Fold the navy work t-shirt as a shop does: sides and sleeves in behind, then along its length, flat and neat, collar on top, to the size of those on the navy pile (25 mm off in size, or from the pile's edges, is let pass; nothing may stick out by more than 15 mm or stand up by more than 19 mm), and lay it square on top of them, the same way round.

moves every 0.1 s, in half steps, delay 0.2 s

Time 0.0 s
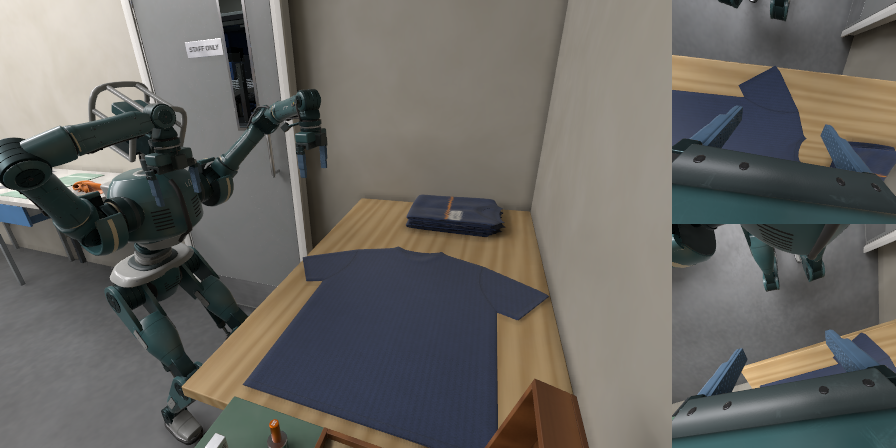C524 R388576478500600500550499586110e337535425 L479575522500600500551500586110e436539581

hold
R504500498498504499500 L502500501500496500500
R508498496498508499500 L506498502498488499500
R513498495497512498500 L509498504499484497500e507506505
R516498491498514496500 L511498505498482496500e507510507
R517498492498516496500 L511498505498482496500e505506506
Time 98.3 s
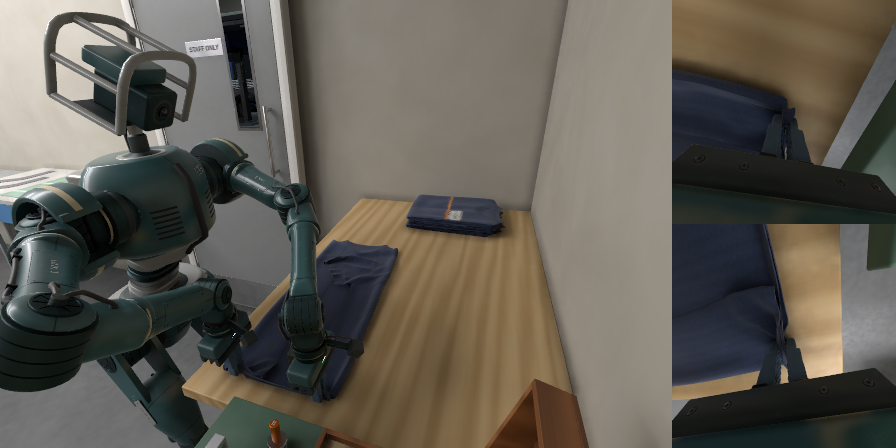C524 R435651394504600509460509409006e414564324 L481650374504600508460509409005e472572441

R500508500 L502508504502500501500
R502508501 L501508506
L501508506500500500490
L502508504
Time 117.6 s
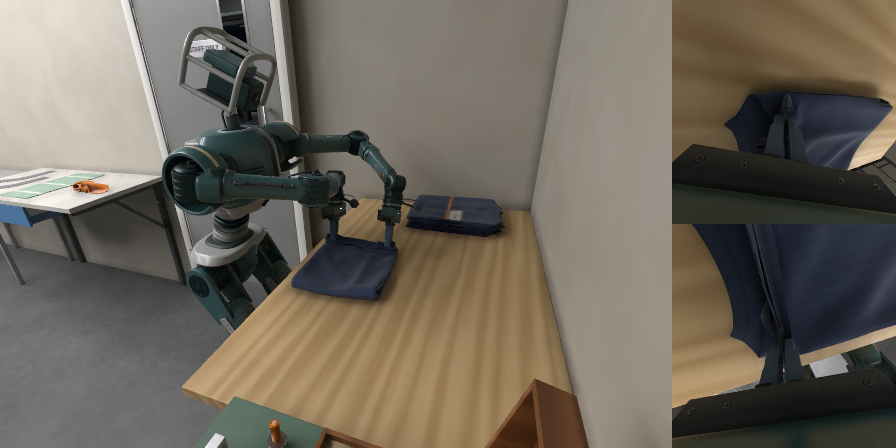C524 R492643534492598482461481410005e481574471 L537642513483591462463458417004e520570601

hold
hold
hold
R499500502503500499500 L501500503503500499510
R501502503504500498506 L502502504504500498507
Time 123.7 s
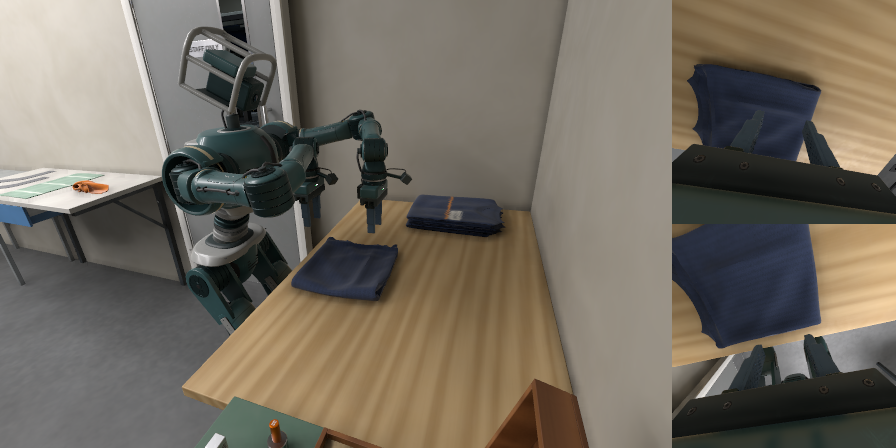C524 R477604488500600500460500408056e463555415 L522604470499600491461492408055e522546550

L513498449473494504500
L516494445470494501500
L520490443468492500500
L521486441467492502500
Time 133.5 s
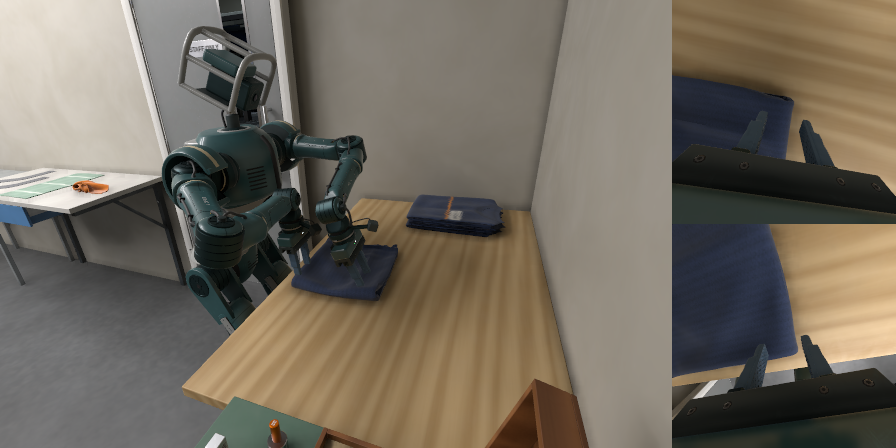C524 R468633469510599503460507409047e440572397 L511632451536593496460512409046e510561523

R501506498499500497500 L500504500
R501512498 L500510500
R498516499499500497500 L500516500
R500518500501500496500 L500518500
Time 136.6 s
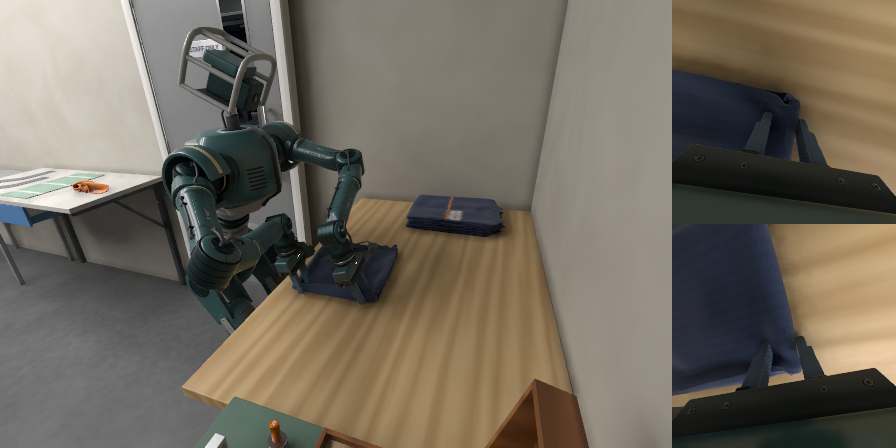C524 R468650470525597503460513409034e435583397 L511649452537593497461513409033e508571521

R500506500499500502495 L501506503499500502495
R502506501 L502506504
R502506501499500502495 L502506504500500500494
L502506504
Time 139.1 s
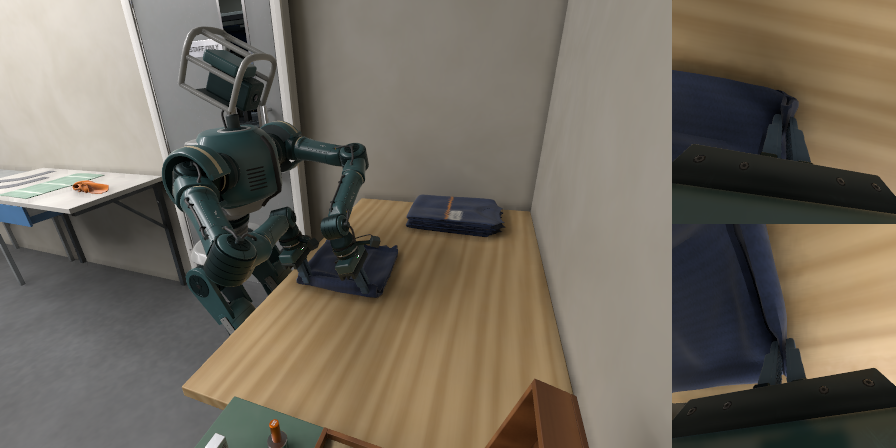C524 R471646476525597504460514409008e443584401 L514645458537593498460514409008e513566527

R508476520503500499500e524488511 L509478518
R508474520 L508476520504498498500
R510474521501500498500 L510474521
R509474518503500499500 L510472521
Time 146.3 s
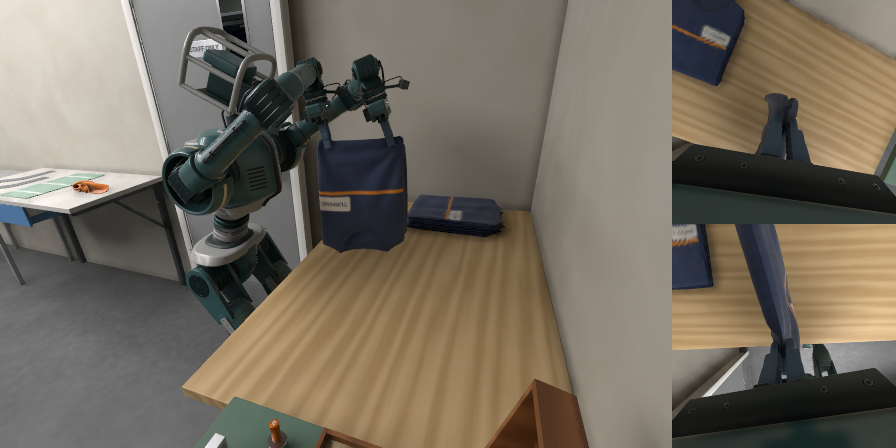C524 R493554511520598494480498402008e462515444 L539552502533594491480498402008e516523578

R501494484497486501500 L505494506497486501500
R502496482497486501500 L505494506497486501500
R504494483496486499500 L505494506496484499500
R504494483494484501500 L507494507496484499500
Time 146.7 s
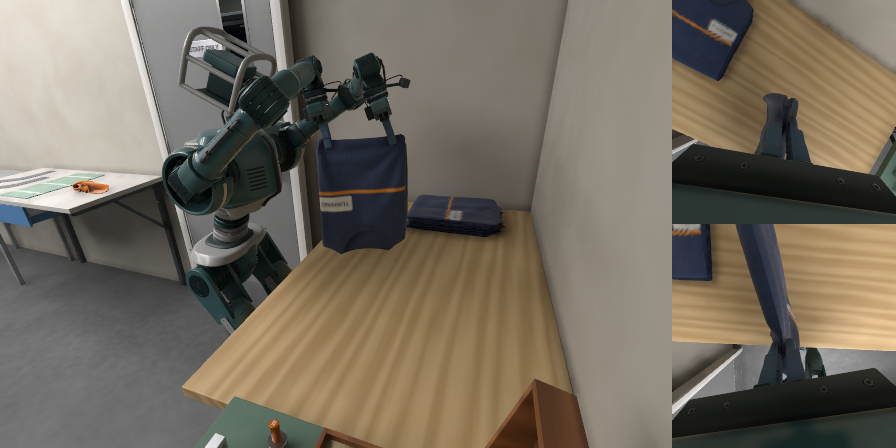C524 R494553508520598494490496401008e461515441 L540551503534594492490495401008e515523579

R504494483494484501500e490494490 L507494507496484499500
R506494480496484499500e485488487 L507494507496484499500
R506494480496484499500e485488487 L505494506496484499500
R506494480494484501500 L505494506496484499500
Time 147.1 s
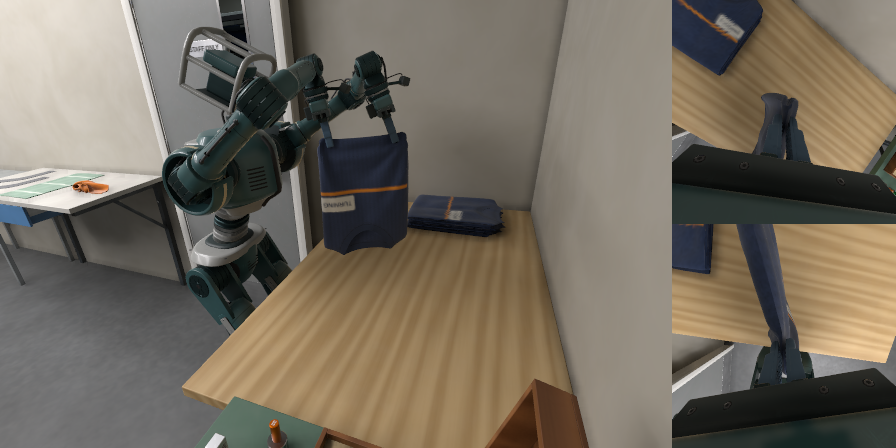C524 R495552504521597493500493400008e460514439 L541550504535594493500492400008e515522579

R506494480494484501500 L507496507494482501500
R509494480496482499500 L507494507494482501500
R510496478494482498500 L507494507494482498500
R510496478494482498500e488494489 L505494506494482498500
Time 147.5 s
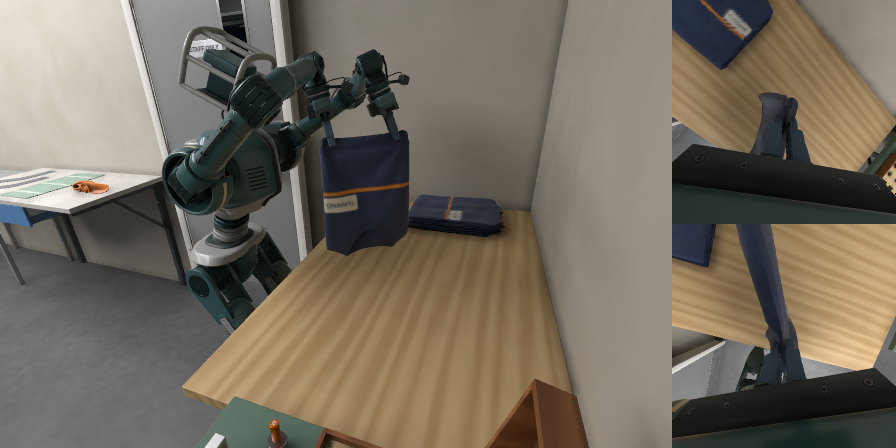C524 R496551500522597492512489401007e458514436 L542549506535593494512489401008e515522580

R512494479493482500500e480484491 L505494506494482498500
R513492477491480499500e484490491 L507494507494480498500
R514494476492480497500e494500488 L507494507492480497500e493492507
R515494474492480497500 L507494507491478496500
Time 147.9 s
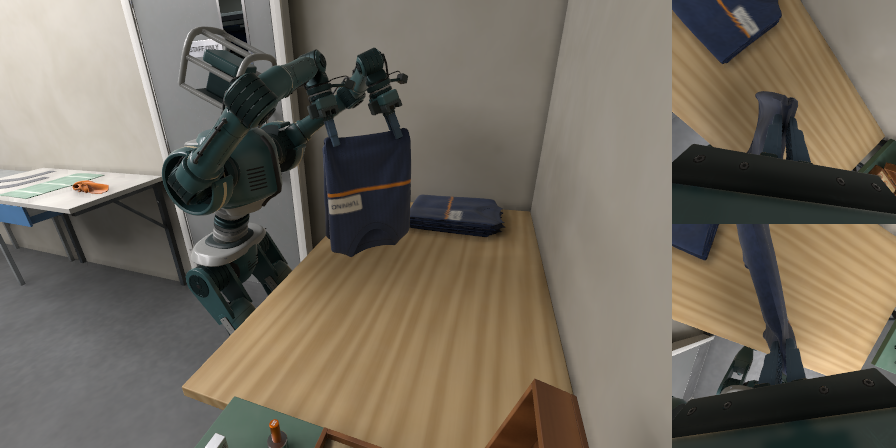C524 R499549495525596489527483405007e456513434 L544548507537593494527483405008e514522581

R517494475491478496500 L505494506491478496500
R520494475489478495500 L507494507491478496500
R523494474489478495500 L507494507489478495500
R524496473487478494500 L508496506487478494500
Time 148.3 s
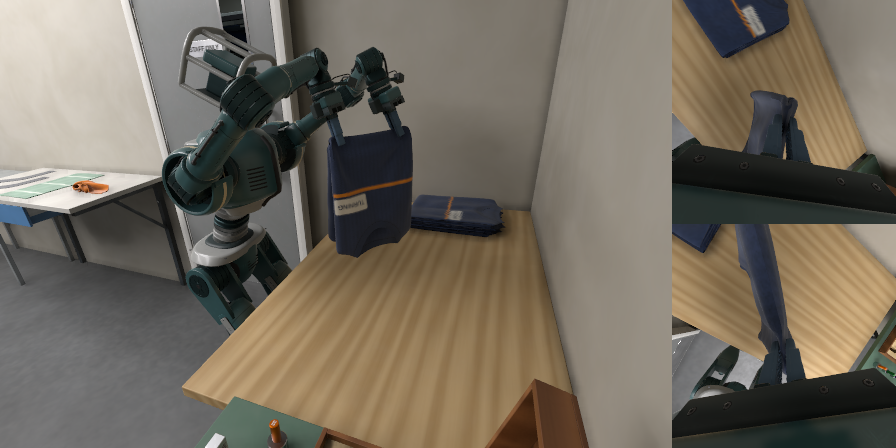C524 R503548489529595487541475412007e455514431 L545547509541591494541476412008e513521583

R524496473487478494500 L507496505488478492500
R524494475487478494500 L507494505488478492500
R527494475488478492500 L508494503488478492500
R526496477487480491500 L511496502488480492500
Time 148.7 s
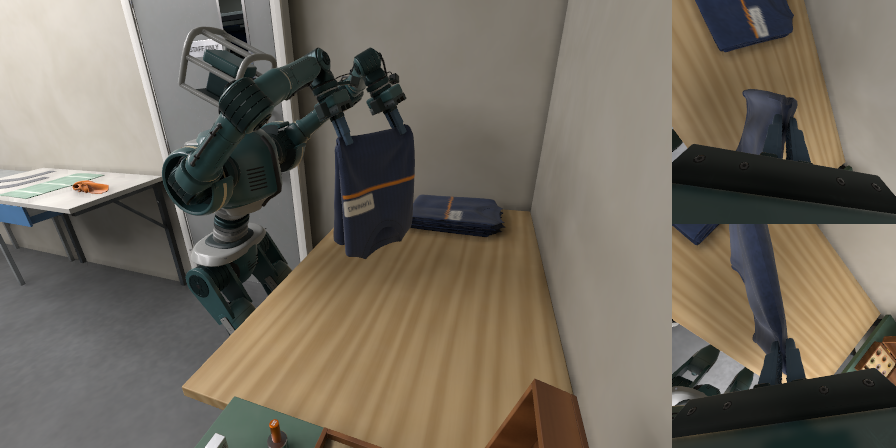C524 R508548484535592484551467421007e455515429 L546546510546589493551467421008e513520585

R526496477487482491500 L509498501488482492500
R528496480488482489500 L510496500488482489500
R528496480490484490500 L510496500488484489500e494494505
R527498482490486490500 L513498499488486489500
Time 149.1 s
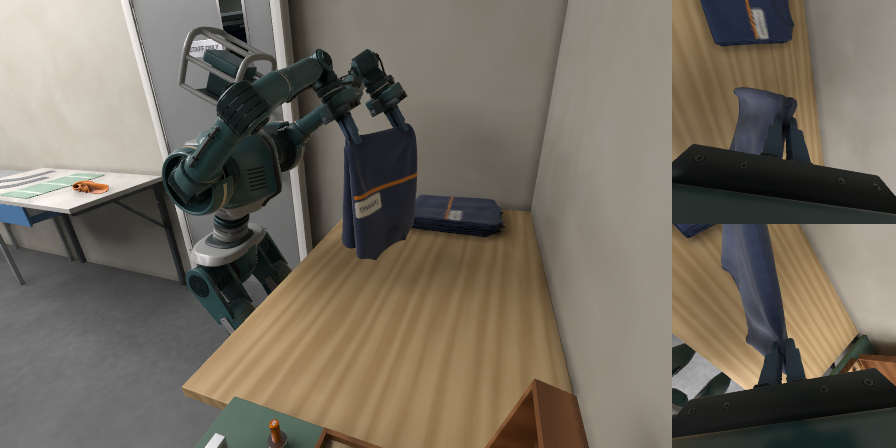C524 R514547480543588482559457432007e454516426 L548545510552585492559457432008e513520586

R527498482488488489500 L514498497488488489500
R527500485489490488500 L515500496491490489500
R525500485491492489500 L515500496491490489500
R523498487491492489500 L516500494491492489500
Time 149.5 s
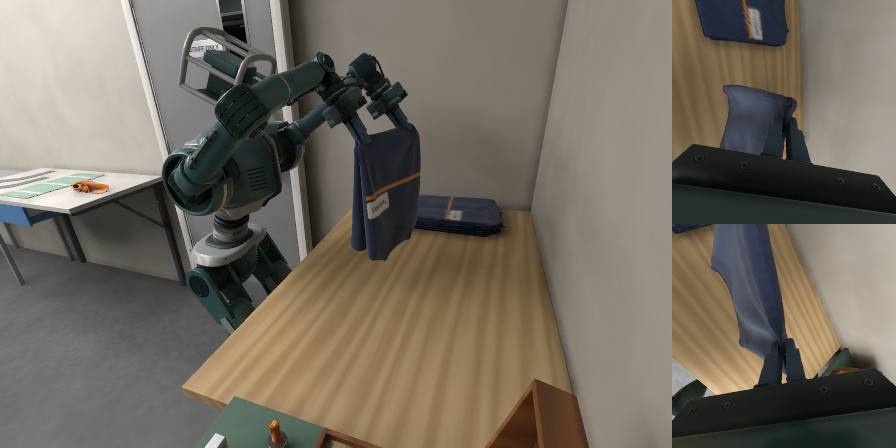C524 R520547476553582479561446442007e453518425 L552545509560579490561446442008e512520587

R525498488489492488500 L516500494491492489500
R526500487491492489500 L518500495491492489500
R526500487491492489500 L519500494491494489500
R526500487491494489500 L519500494491494489500
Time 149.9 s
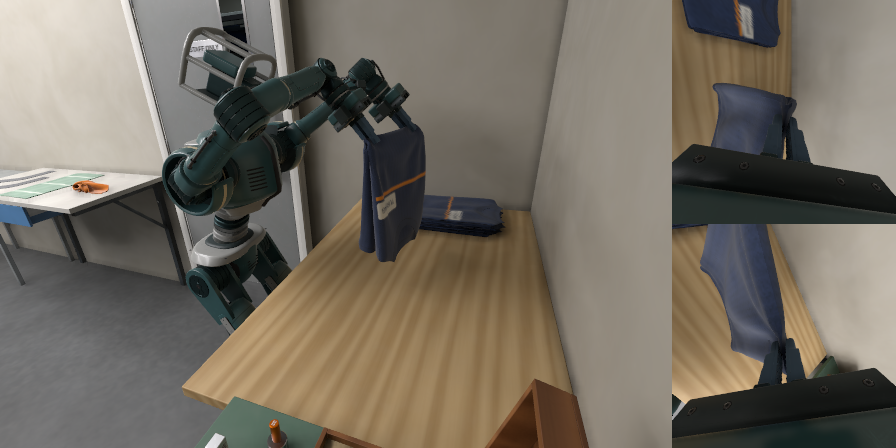C524 R525546473559577477560438449007e453519423 L555545508566574489560438449008e512521588

R526500487491494489500 L519500494491494489500
R526500487491494489500 L519500494491494489500
R526500487491494489500 L520500492489494488500
R525498488491494489500 L520500492489494488500
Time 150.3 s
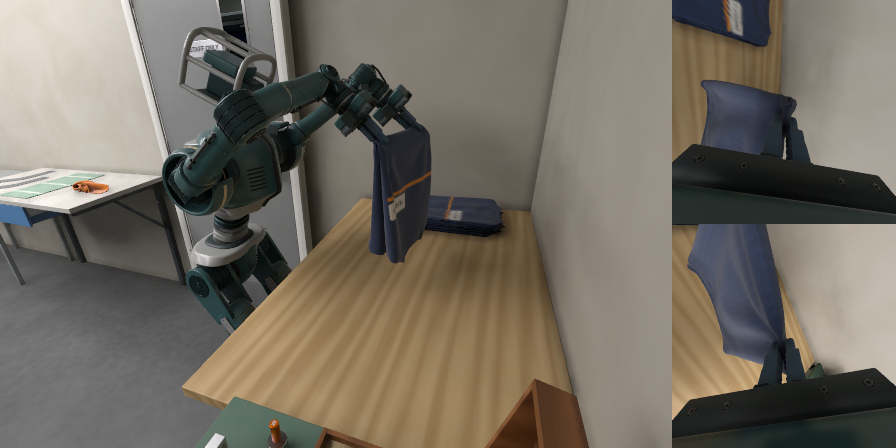C524 R531546470567569474556430457007e453520422 L559545506573567487556430457008e513522588

R525498488491496489500 L520498492492496487500
R525498488492496487500 L519498494494496488500
R525500488492496487500 L517500492492496490500e501498498
R524500490492496487500 L518502491491496489500
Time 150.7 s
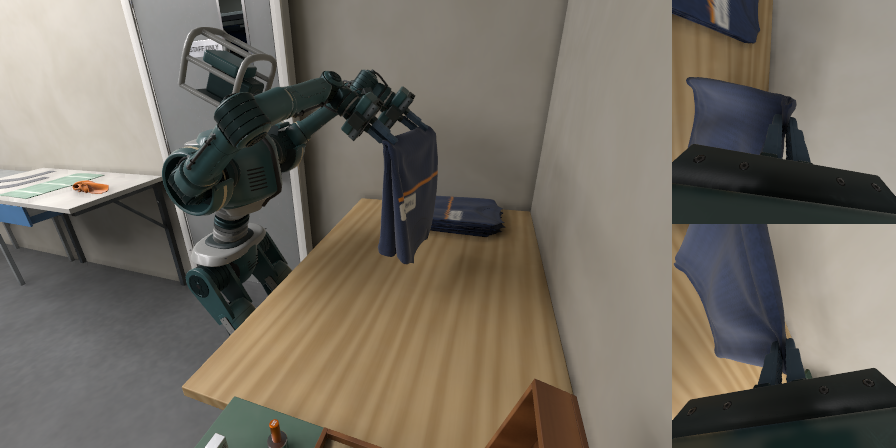C524 R536546468573563473552423462007e454521421 L563545505579560485552423462007e514523587

R524500490492498490500 L520500492492498487500
R521500490492498490500 L520502492494498488500
R521500490492498490500 L519500494492498490500
R521500490494498488500 L517498492492498490500
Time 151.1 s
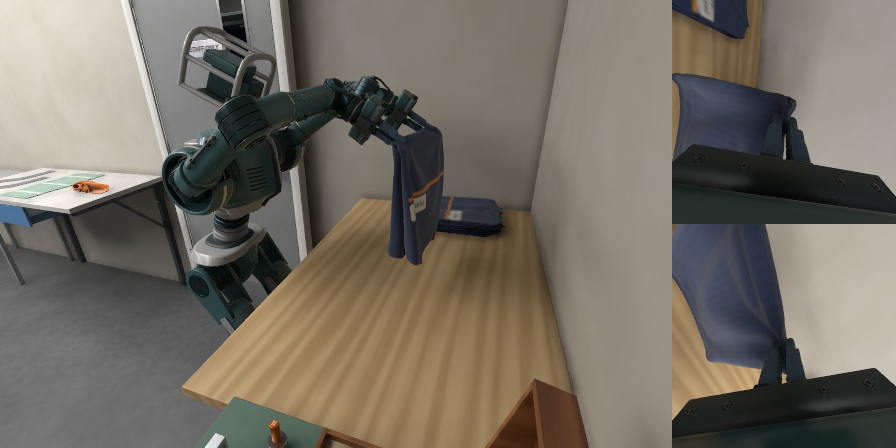C524 R541546465578555471547418468007e454522421 L567545503583553484546417468007e515524587

R521498490492498490500 L517498492494498491500
R518500491494498491500 L517500492494498491500
R517500492494498491500 L517500492494498491500
R517500492494500491500 L517500492494500491500
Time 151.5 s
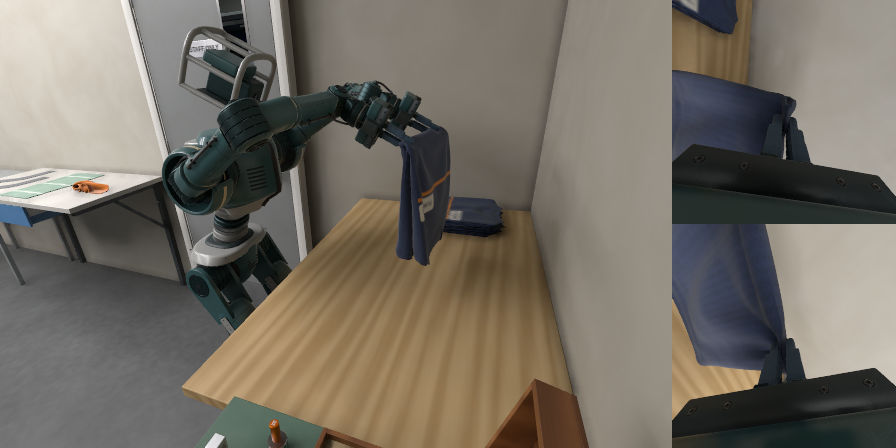C524 R546547463582548469540413473007e455523420 L572545502587546482541413473007e516526586

R516498494494500491500 L517498492494500491500
R515500493494500491500 L516500494494500491500
R513500492496498492500e499498502 L513500495496500492500
R508500496 L507500497
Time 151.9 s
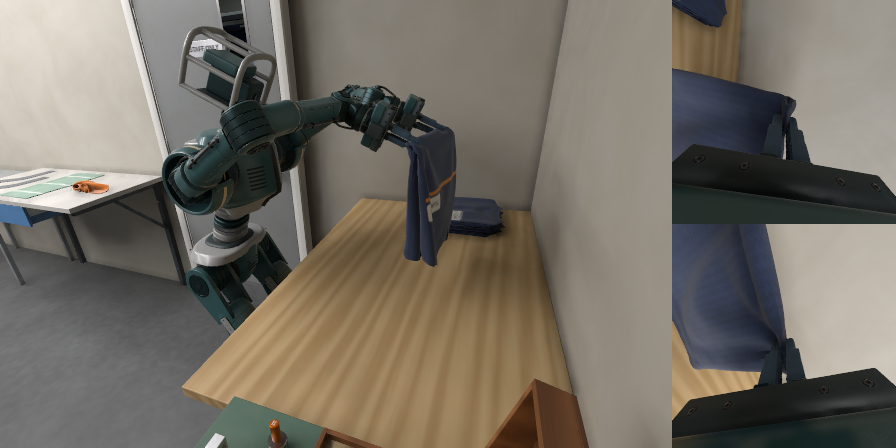C524 R549546462585542468536410476007e456524420 L575545500589540481536410476007e517527585

hold
hold
hold
hold
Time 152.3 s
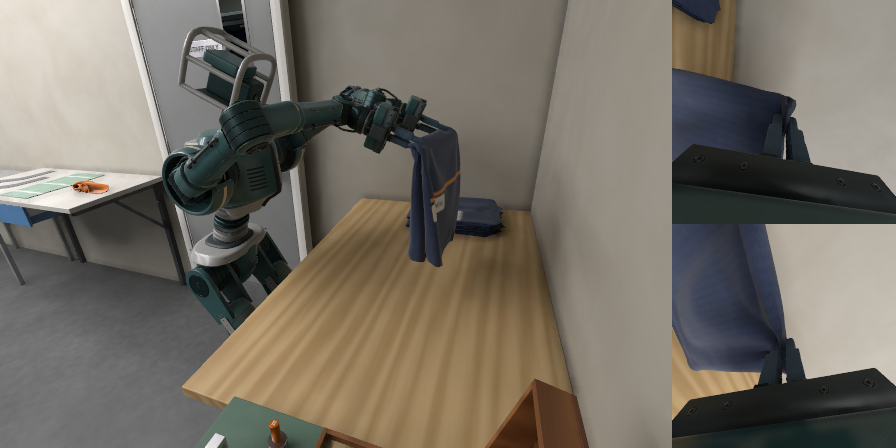C524 R550546461586540468534409477007e455524421 L576545500590539481534409477007e517528585

hold
hold
hold
hold
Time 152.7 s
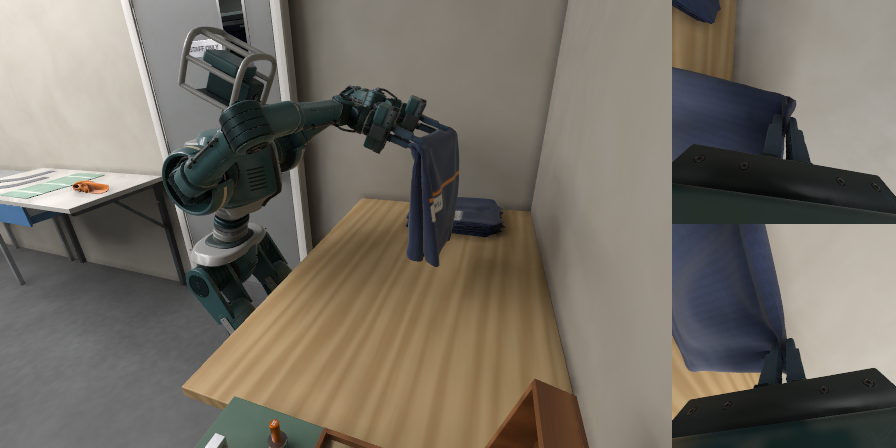C524 R550546461586540468534409477007e455524420 L576545500590539481534409477007e517528585

hold
hold
hold
hold
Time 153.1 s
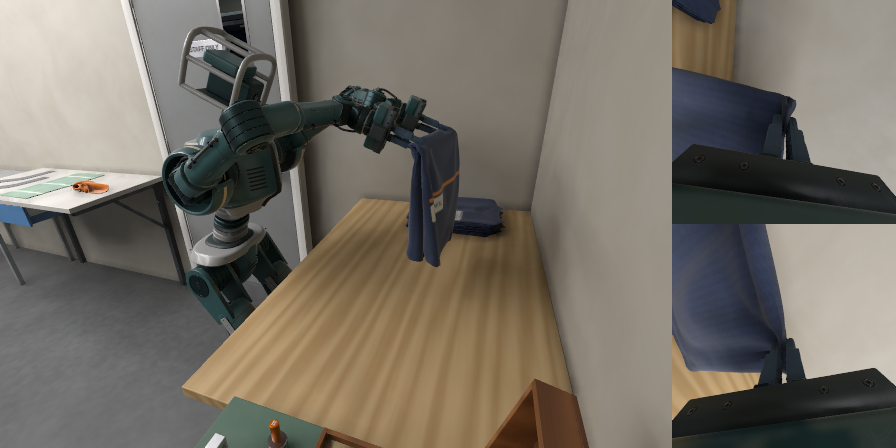C524 R550547461586540468534409477007e455524420 L576545500590539481534409477007e517528585

hold
hold
hold
hold
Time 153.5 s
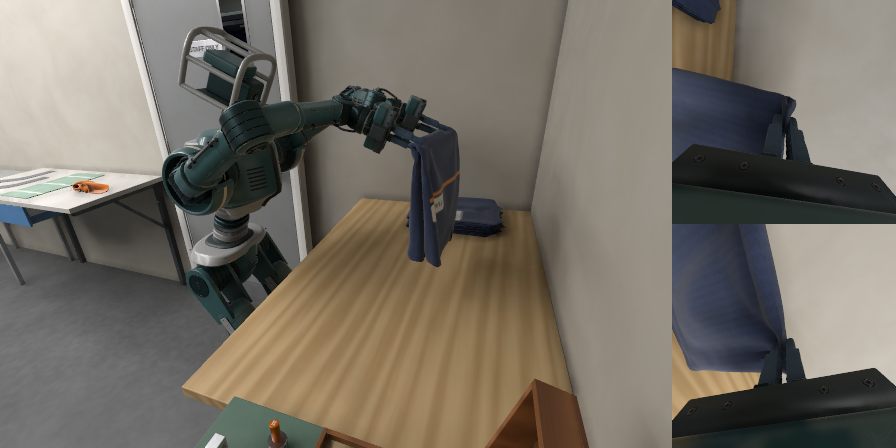C524 R550546461586540468534409477007e455524420 L576545500590539481534409477007e517528585

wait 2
Le504508498
L501500498e517536497
L501500498e528562495
Le530576492
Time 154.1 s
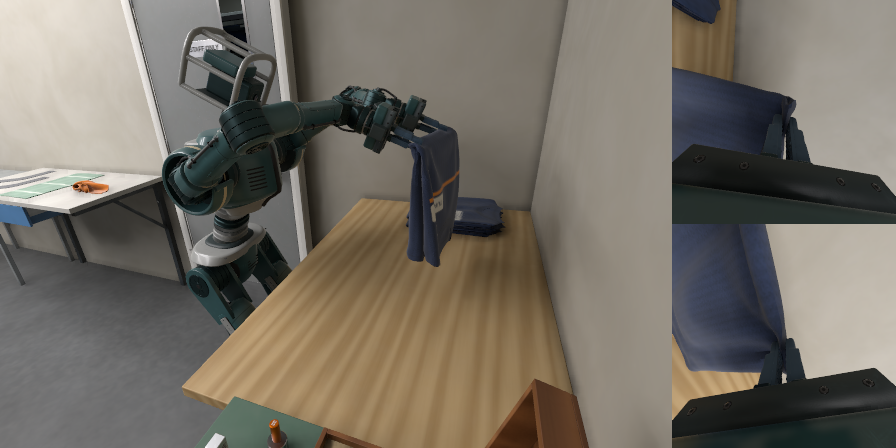C524 R550546461586540468534409477007e455524420 L575545500590539481534409477007e518531585

L500500500e525574488
Le521574483
R500498500 Le519576476
Le514574476
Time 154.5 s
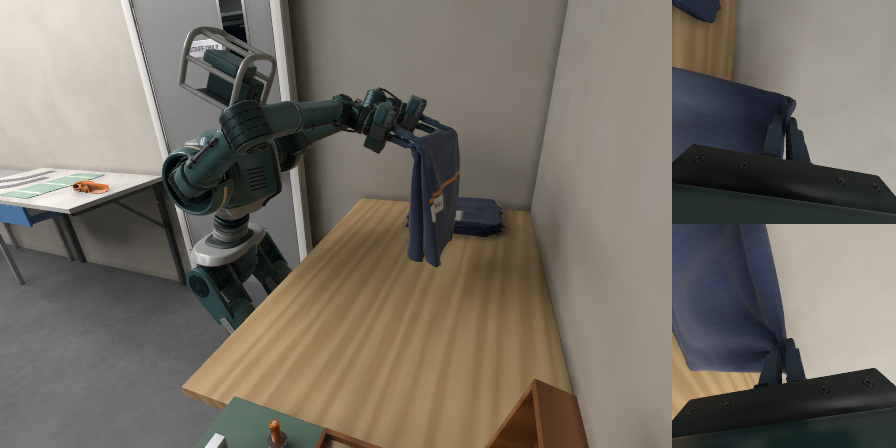C524 R550547461586540468534409477007e455524420 L576545500590539481535409477007e524546582

L498500499e510570468
Re500502500 L498500499e506574463
L499500497e502576458
L499500497e497574454
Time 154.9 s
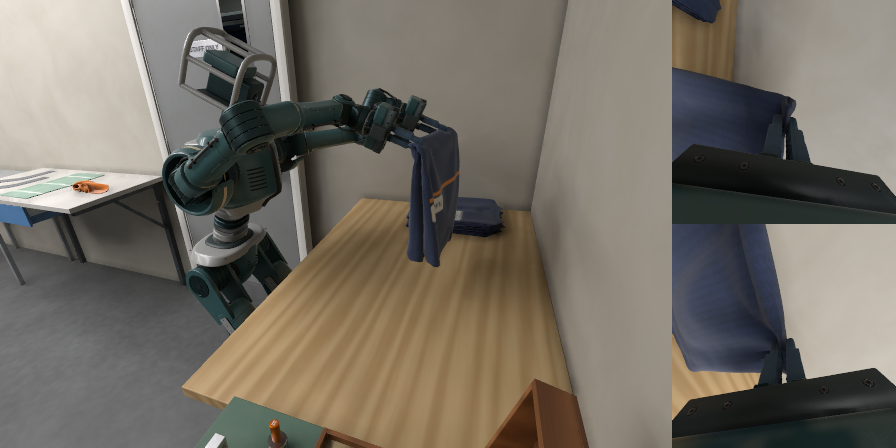C524 R550546461586540468534409477007e455524421 L576545500590539481535409477007e526561576

Le493566447
L498500499501500498500e489564446
Le483562440
L498498499e478558436
